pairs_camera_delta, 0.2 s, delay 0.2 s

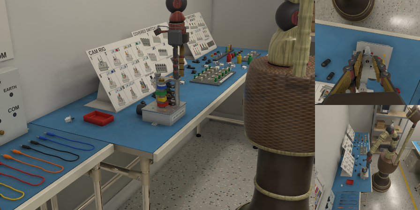R 81 -133 1524, 3 94 35, -30 35 -89, 26. Base. Camera 615, -2 -93 -35

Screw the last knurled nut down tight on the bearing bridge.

position x=-1 y=+1 z=-1 rotation rx=+1.7 ry=+49.2 rz=+18.5 grip=-9 | base forward=+0 left=+0 turn_left=+0.0
